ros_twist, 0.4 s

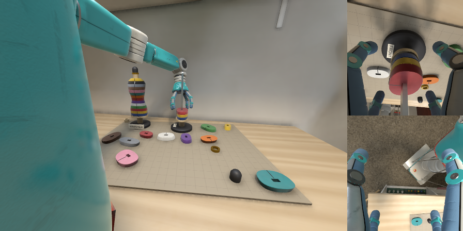R 312 -221 439, -28 -20 -94, -9 98 -19, 126, tips 0 -73 123, 72 0 123, 0 72 123, -72 0 123. L 498 545 112, -14 -29 -95, 94 26 -21, 104, tips 0 59 123, 59 0 123, 0 -59 123, -59 0 124. Base. Head 56 18. Camera 130 77 261, 54 78 -31, 82 -57 0

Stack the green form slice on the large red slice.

right_twist: {linear: {x: 0.000, y: 0.000, z: 0.000}, angular: {x: 0.00, y: 0.00, z: 0.00}}
right_gripper: {position: 0.126}
right_thumb: {thumb_x: 0.000, thumb_y: 0.000, thumb_z: 0.000}
right_index: {index_x: 0.000, index_y: 0.000, index_z: 0.000}
right_middle: {middle_x: 0.000, middle_y: 0.000, middle_z: 0.000}
right_ring: {ring_x: 0.000, ring_y: 0.000, ring_z: 0.000}
left_twist: {linear: {x: 0.030, y: 0.003, z: 0.216}, angular: {x: 0.22, y: -0.16, z: -0.80}}
left_gripper: {position: 0.104}
left_thumb: {thumb_x: 0.000, thumb_y: 0.000, thumb_z: 0.000}
left_index: {index_x: 0.000, index_y: 0.000, index_z: 0.000}
left_middle: {middle_x: 0.000, middle_y: 0.000, middle_z: 0.000}
left_ring: {ring_x: 0.000, ring_y: 0.000, ring_z: 0.000}
cmd_vel: {linear: {x: 0.000, y: 0.000}, angular: {z: 0.000}}
head: {pan: 0.00, tilt: 0.00}
